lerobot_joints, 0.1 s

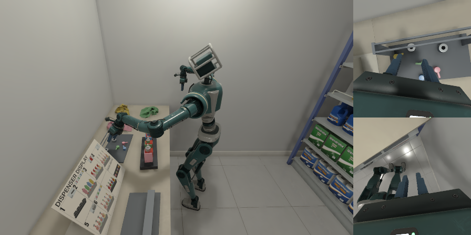R joints 126 80 -108 125 -75 100 35, 332 -333 282, 0 0 -100, 18 -98 0, 22. L joints 66 65 -72 83 -120 65 23, 569 476 129, 43 20 -88, 6 -98 -20, 52. Torso joints 439. Base. Camera -207 1205 883, 31 -81 -50, -93 -38 4
{"right_j1.pos": 125.8, "right_j2.pos": 80.0, "right_j3.pos": -108.4, "right_j4.pos": 125.4, "right_j5.pos": -75.2, "right_j6.pos": 99.9, "right_j7.pos": 35.5, "right_grip.pos": 20, "left_j1.pos": 66.0, "left_j2.pos": 65.0, "left_j3.pos": -71.6, "left_j4.pos": 83.2, "left_j5.pos": -120.0, "left_j6.pos": 65.1, "left_j7.pos": 23.0, "left_grip.pos": 47, "t1.pos": 438.7, "forward.pos": 0.0, "left.pos": 0.0, "turn_left.pos": 0.0}

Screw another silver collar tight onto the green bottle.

{"right_j1.pos": 125.8, "right_j2.pos": 80.0, "right_j3.pos": -108.4, "right_j4.pos": 125.4, "right_j5.pos": -75.2, "right_j6.pos": 100.0, "right_j7.pos": 35.5, "right_grip.pos": 20, "left_j1.pos": 60.2, "left_j2.pos": 62.3, "left_j3.pos": -70.4, "left_j4.pos": 77.6, "left_j5.pos": -124.3, "left_j6.pos": 57.4, "left_j7.pos": 41.5, "left_grip.pos": 47, "t1.pos": 438.7, "forward.pos": 0.0, "left.pos": 0.0, "turn_left.pos": 0.0}
